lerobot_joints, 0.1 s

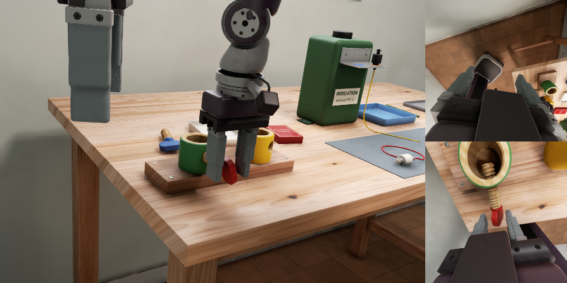R joints -14 44 39 82 -1 15 50, 430 -100 912, 0 0 -100, -58 -81 0, 42. L joints -2 31 18 96 0 36 31, 471 177 1079, 0 0 -100, 48 -88 0, 94. Torso joints 866. Camera 249 486 1172, 32 -89 -33, -92 -37 10
{"right_j1.pos": -13.6, "right_j2.pos": 43.8, "right_j3.pos": 39.0, "right_j4.pos": 81.9, "right_j5.pos": -0.8, "right_j6.pos": 15.0, "right_j7.pos": 49.9, "right_grip.pos": 45, "left_j1.pos": -1.9, "left_j2.pos": 30.6, "left_j3.pos": 18.2, "left_j4.pos": 95.8, "left_j5.pos": -0.4, "left_j6.pos": 35.5, "left_j7.pos": 30.9, "left_grip.pos": 100, "t1.pos": 865.9}

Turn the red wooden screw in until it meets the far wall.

{"right_j1.pos": -11.2, "right_j2.pos": 37.9, "right_j3.pos": 40.4, "right_j4.pos": 87.4, "right_j5.pos": -0.4, "right_j6.pos": 13.9, "right_j7.pos": 47.3, "right_grip.pos": 45, "left_j1.pos": -2.0, "left_j2.pos": 30.5, "left_j3.pos": 18.2, "left_j4.pos": 95.8, "left_j5.pos": -0.4, "left_j6.pos": 35.5, "left_j7.pos": 31.0, "left_grip.pos": 100, "t1.pos": 865.9}
